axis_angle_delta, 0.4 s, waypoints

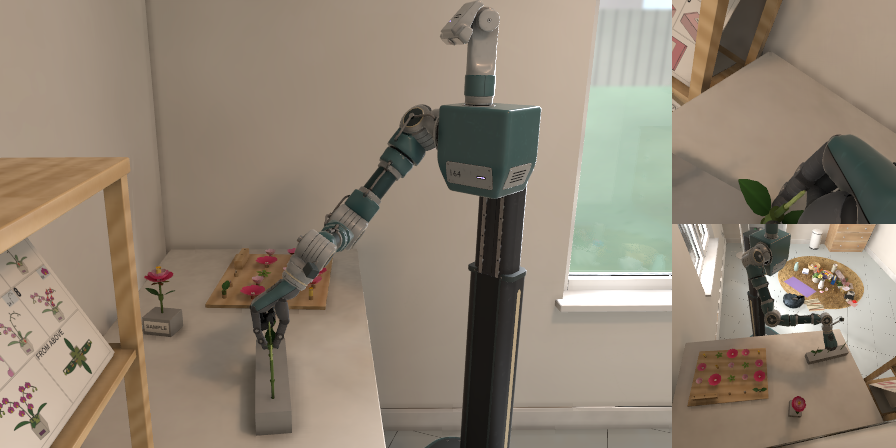R 658 -94 117, 12 14 -98, 80 -60 1, 1, tips 15 35 124, 16 57 125, 6 45 63, -10 43 56, -22 42 51. Base. Camera 1376 856 727, -67 -69 -28, -72 69 0

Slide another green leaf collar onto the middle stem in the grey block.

position: 0.0 0.0 -1.1; gripper: 0.0; thumb: 0.2 1.2 -0.4; index: 0.2 -1.0 -0.4; middle: 0.0 -0.1 0.0; ring: 0.0 -0.1 0.0; little: 0.1 -0.1 0.0
base: 0.0 0.0 0.0
